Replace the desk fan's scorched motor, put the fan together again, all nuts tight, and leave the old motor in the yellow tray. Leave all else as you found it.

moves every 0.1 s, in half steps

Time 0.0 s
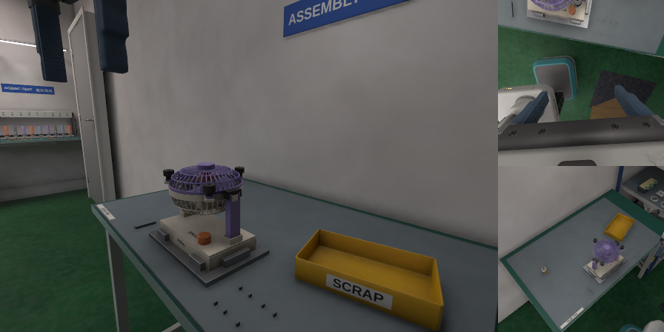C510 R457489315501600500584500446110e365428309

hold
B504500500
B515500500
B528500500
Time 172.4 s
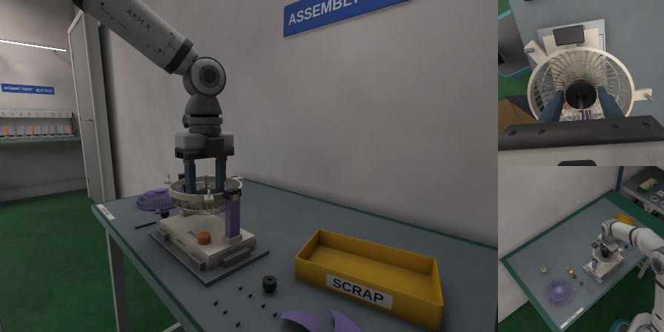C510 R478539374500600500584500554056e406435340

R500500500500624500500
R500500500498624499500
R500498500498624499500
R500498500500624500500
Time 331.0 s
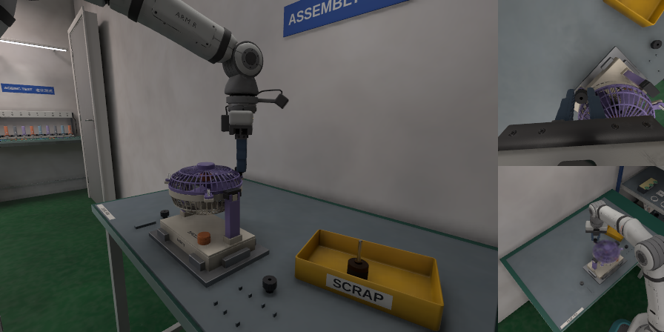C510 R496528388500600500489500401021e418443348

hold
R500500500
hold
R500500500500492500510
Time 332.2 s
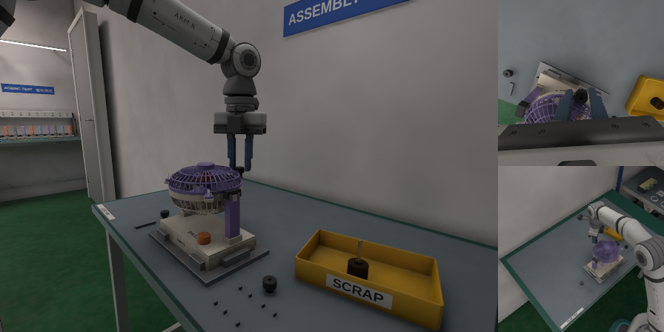C510 R495528390500600500599500483026e417443348

R499498502500476500500
R503500499500566500500
R505500498500614500500
R504500495500624500500
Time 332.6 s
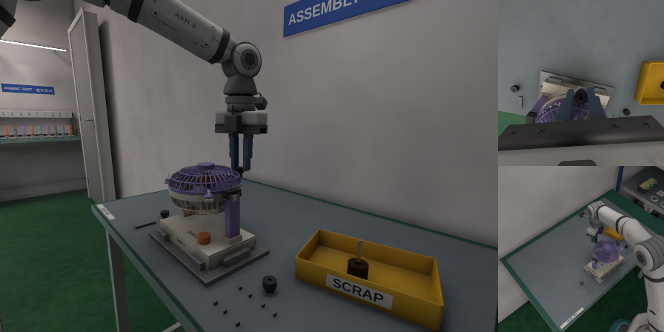C510 R496528390500600500582500442021e418443348

R504500495498626499500
R502500494498626499500
R500500494500624500500
R500500496498608499510
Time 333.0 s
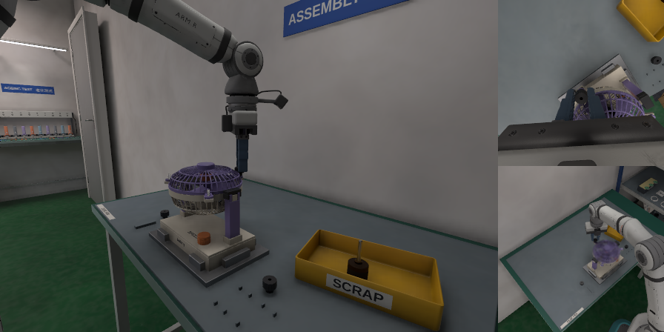C510 R496528389500600500506500400021e418443348

R498500499498524499505
R499500502500434500500
R498500504500386500500
R498500504500376500500
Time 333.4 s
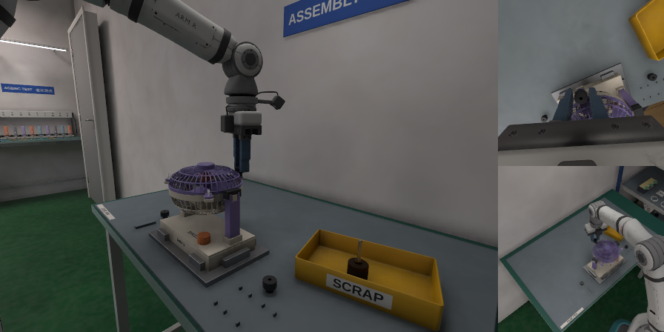C510 R496528389500600500549500413026e418443348

R496500505500376500500
R496500505500376500500
R497500503499376502500
R496498500499392502485
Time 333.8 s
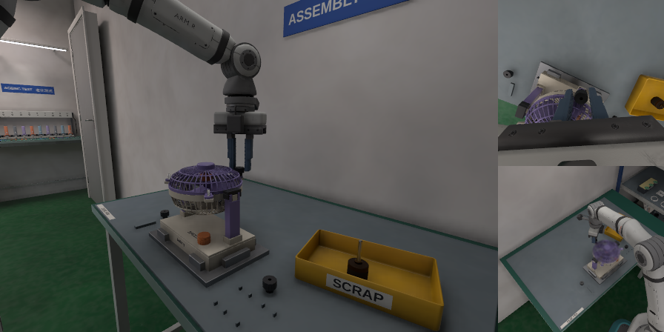C510 R495528390500600500598500482026e418443348

R498498499500474500500
R503500499501566498500
R505500498500614500500
R505500498500624500500
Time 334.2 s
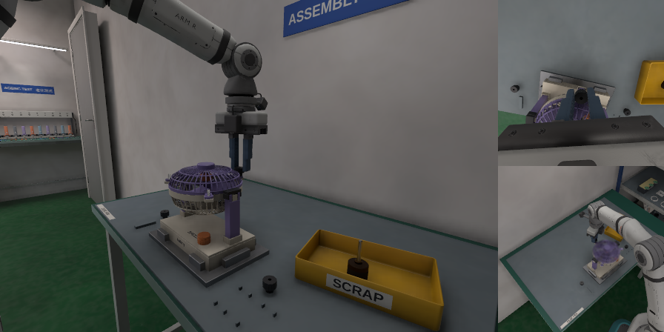C510 R496528390499600500581500442020e418443348

R503500497498624499500
R502500494498624499500
R502500494498626499500
R500500494498614499510
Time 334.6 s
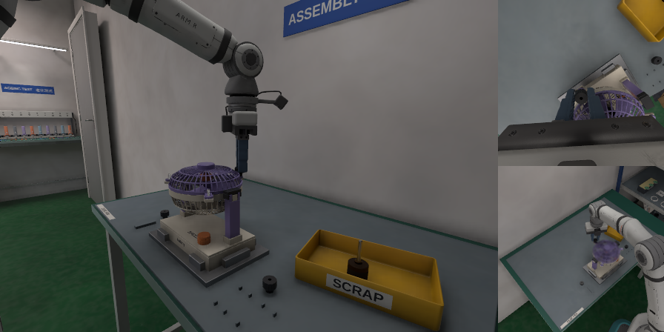C510 R496528389499600501506501400020e418443348

R501500498498560499505
R500500500500480500500
hold
hold
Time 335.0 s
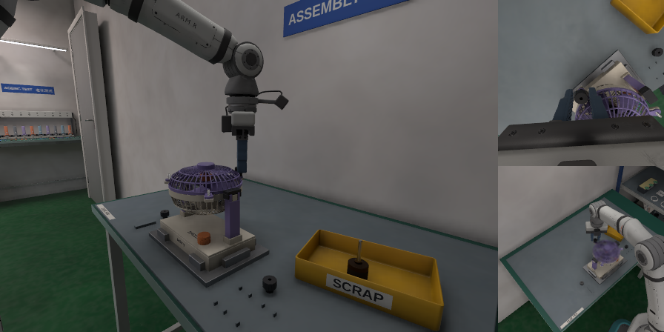C510 R496528389499600501506501400025e418443348

hold
hold
R499498502500466500500
R498498504498432499500
R498498506498416499500
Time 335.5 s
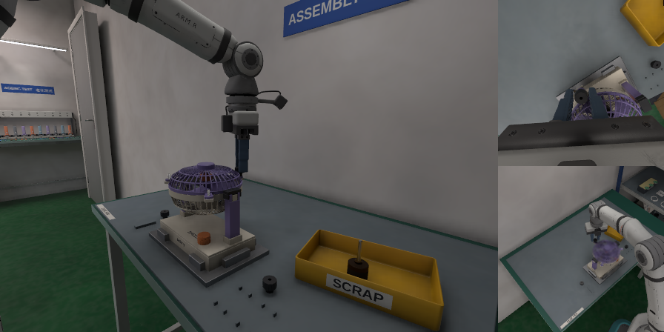C510 R496528389500600500529500404025e418443348

R498500504500416500500
R498500504502416501500
R497500501502422501485
R497498501500450500500
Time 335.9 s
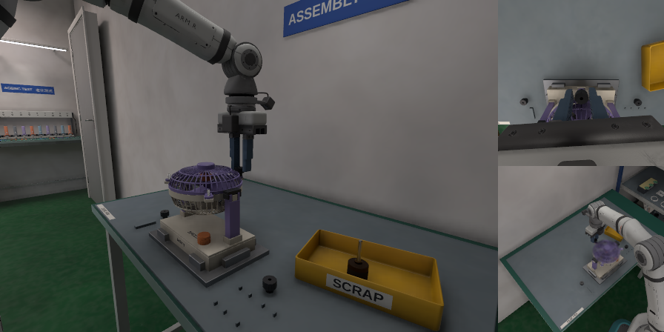C510 R496528390500600500578500437025e418443348

hold
R499498502500496500500
R500498500500500500500
R500498500500506500500
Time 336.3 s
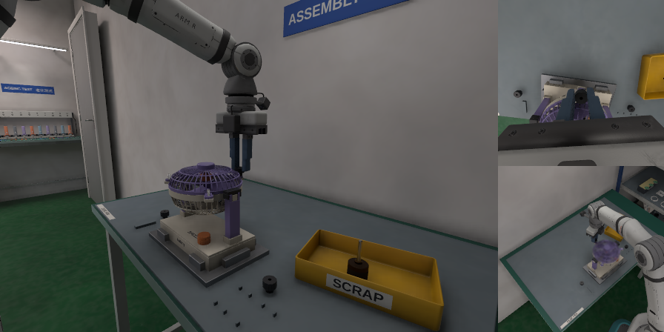C510 R496528390500600500583500444019e418443348

R500500500500500500500
hold
hold
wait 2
R500500500500524500500
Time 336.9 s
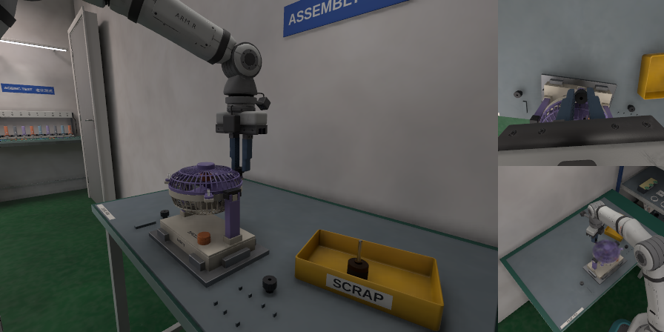C510 R496528390500600500582500443019e418443348

R501500498500544500500
R501498498500538500500
hold
hold
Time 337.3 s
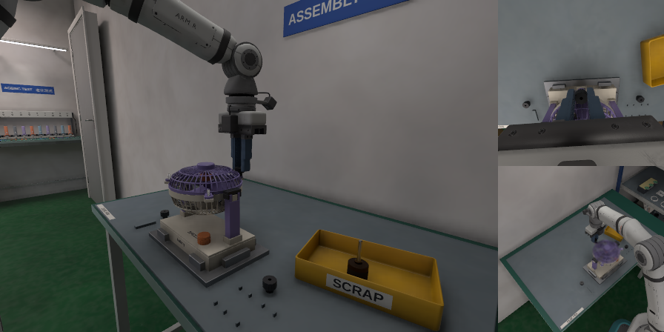C510 R496528389500600500569500428019e418443348

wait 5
R498498499500502500510
R498498499500502500507
hold
R500498500
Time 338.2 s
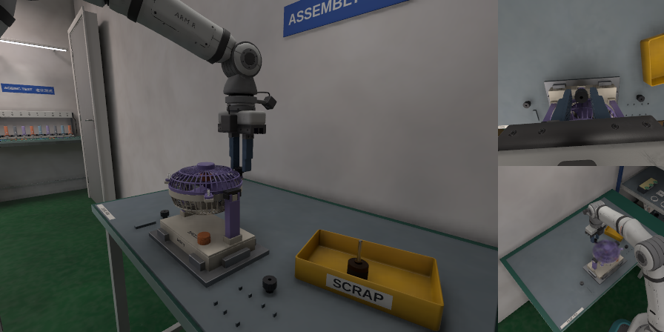C510 R496528389500600500569500427029e418443348

hold
hold
hold
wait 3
R500474500
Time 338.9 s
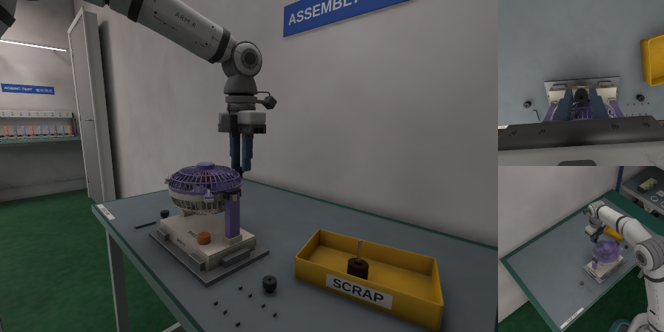C510 R496528389500600500568500427026e418443348

R492448503
R460444512
R423460524500502500504
R392482535
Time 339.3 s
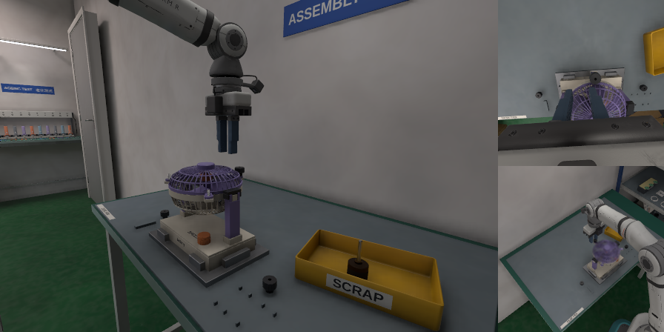C510 R485518393500600500568500427027e410439347

R375500541
R368522542
R370540541
R384566539
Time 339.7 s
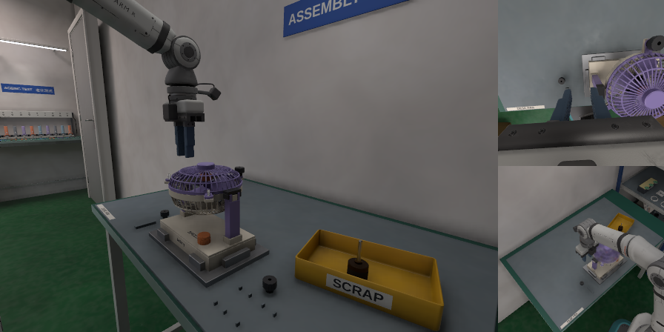C510 R458524402500600500568500426030e395433344

R400588532
R425612525
R448620515500502500500
R471608507
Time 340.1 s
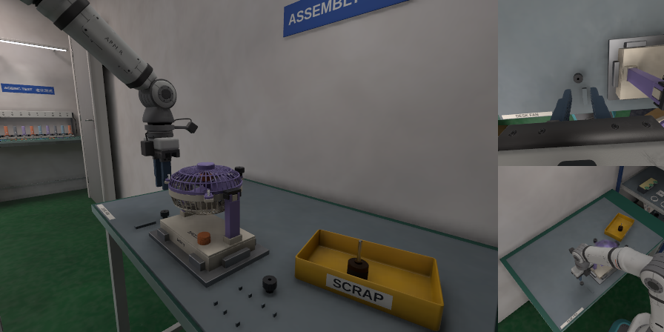C510 R444547406500600499567499426030e394434349

R488580504
R497542501502500501500
hold
hold
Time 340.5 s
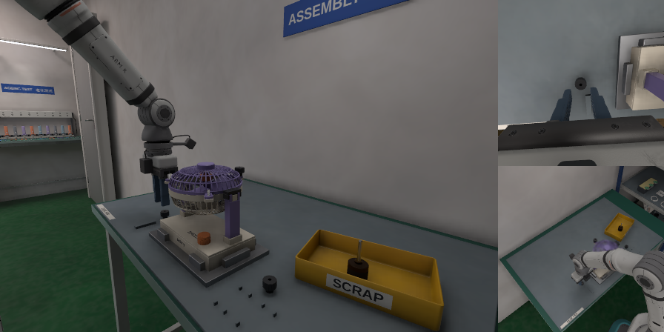C510 R443555407500600500567500426030e397436354

hold
R500500500
hold
hold
R500500500
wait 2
R500514500
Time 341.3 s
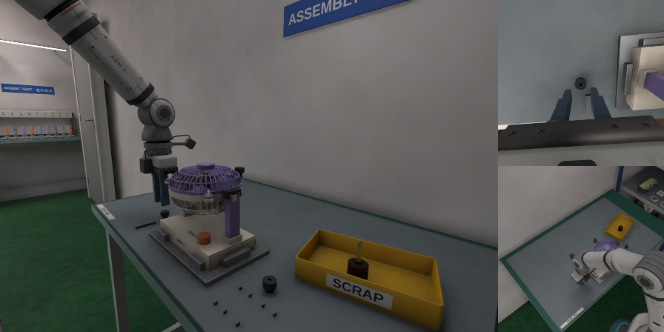C510 R443555407500600500567500426030e397436354

R500526500
R500534500
R500530500
R500522500
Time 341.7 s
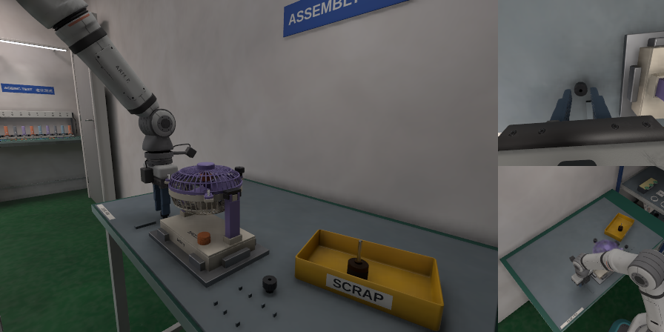C510 R443562407500600500567500426030e400438357

R500512500500500500480
hold
hold
hold
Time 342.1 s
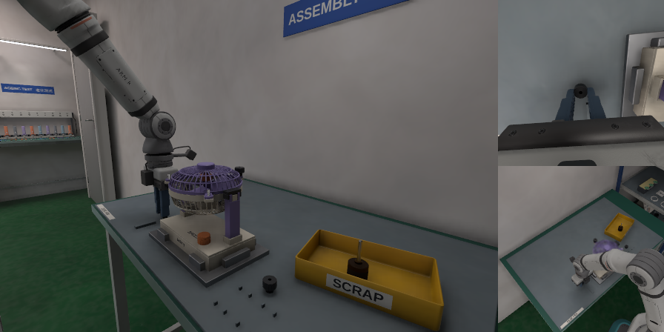C510 R443563407500600500567500426020e400439358

hold
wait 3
R500474500500502500500
R501446498500506500500
R502412494500510500500
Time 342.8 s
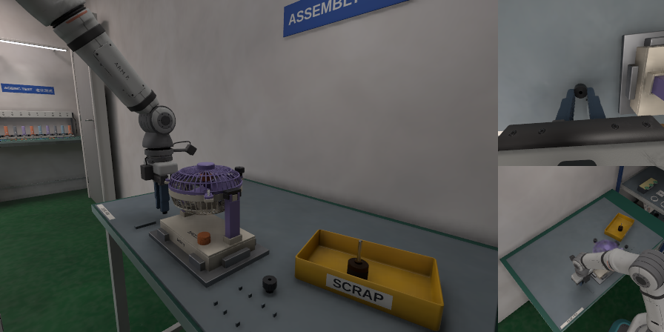C510 R443557407500600500566500425020e398437355

R506392492500512500500
R510382480500514500500
R516382468500514500500
R525394450500514500500
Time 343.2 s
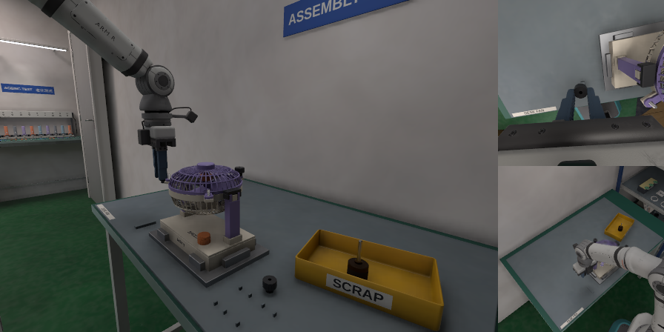C510 R445534402500600501558500419020e389431343

R533410431498514499500
R542440414497516501500
R542470409499514502500
R534504430500510500500
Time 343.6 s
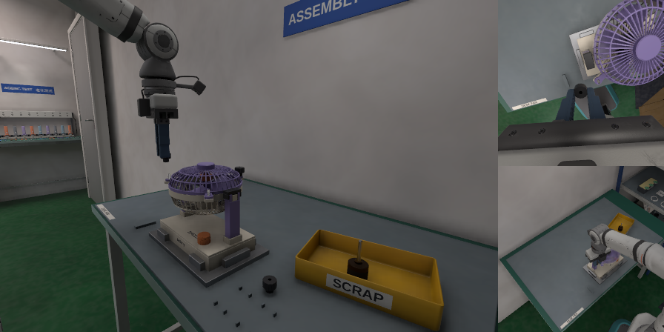C510 R453520386499600501549501413020e384429334

R520524456498508499500
R510522482
R504510495
hold
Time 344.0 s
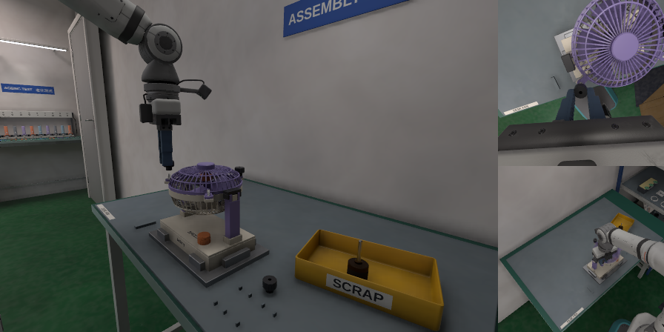C510 R456524380500600500546500411020e385429333

R498500499
hold
R498502499
R498504499
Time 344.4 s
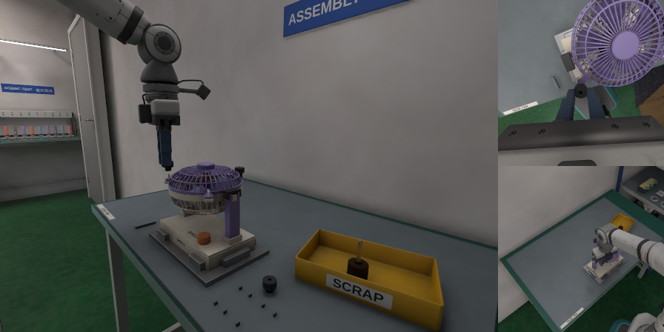C510 R455524380500600500546500411020e385429333

R500506500
R500508500
R500510500
R500510500
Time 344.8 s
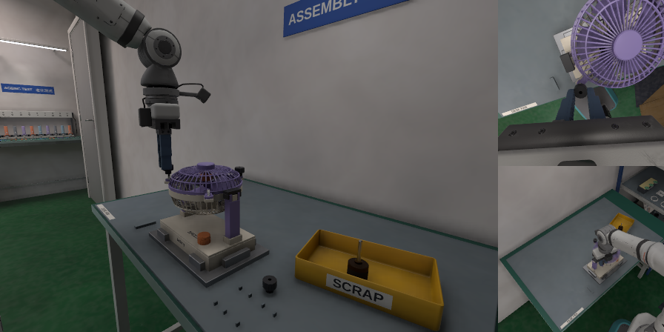C510 R455526380500600500546500411020e386429333

R500510500501500498500
R500510500
R498510499
R498508499
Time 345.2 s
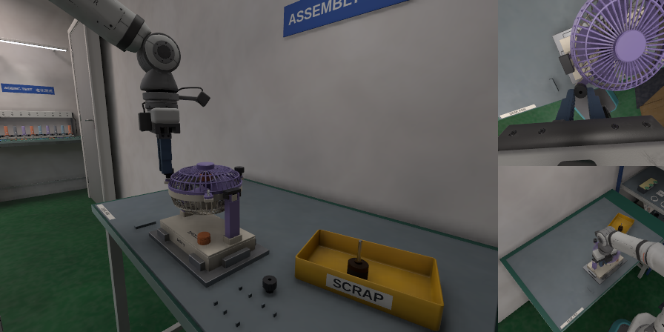C510 R456528380501600500546500411020e386429334

R500500500
hold
hold
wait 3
R497500501500546500500
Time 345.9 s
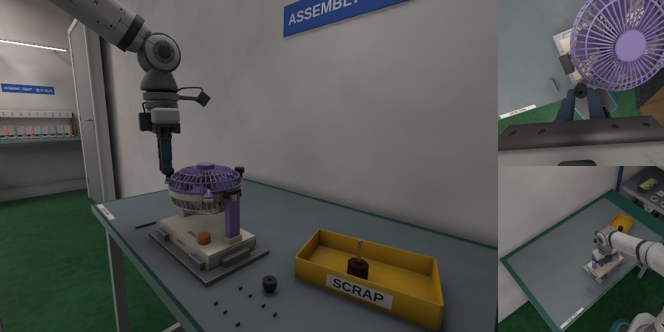C510 R456528380501600500544500410020e386429334

R498500504500594500500
R498500506500616500500
R500500504500618500500
R500500504500616500500
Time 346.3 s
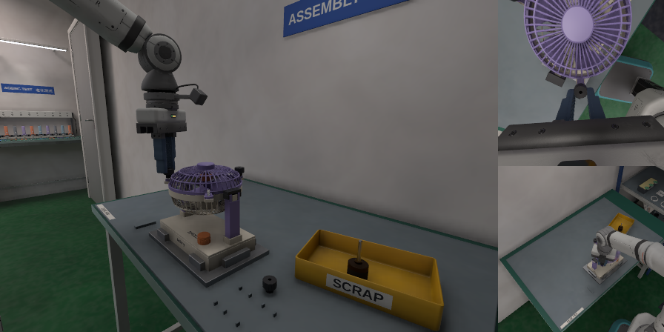C510 R456528381500600500463500407020e386429334

R501500503500616500500
R503500503500618500500
R502500501500602500510
R500500500500520500506
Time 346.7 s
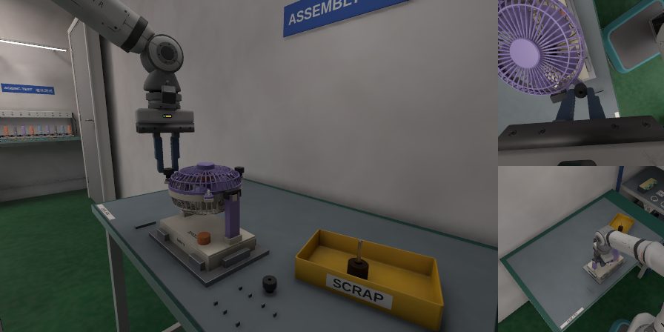C510 R456528382500600500411500455020e387430335

R497500497500432500500
R495500496500386500500
R497500497500376500500
R498500495500376500500
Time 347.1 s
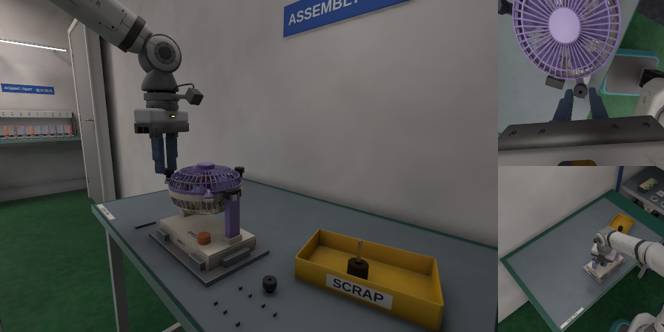C510 R455528381500600500469500405026e387429334

R499500493500376500500
R500498494499376502500
R502498496499392502485
R502500501500474500500
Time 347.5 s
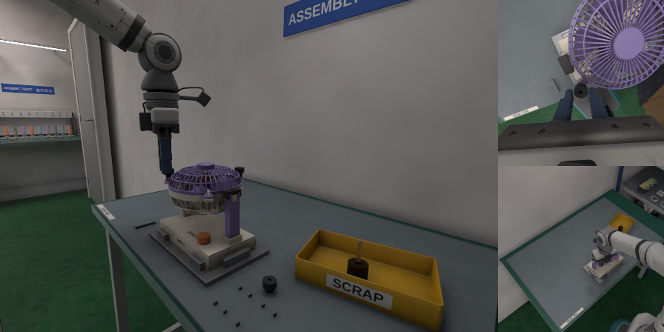C510 R456528380500600500545500411025e386429334

R499500502500566500500
R498500506500614500500
R500500506500624500500
R500500504498624499500
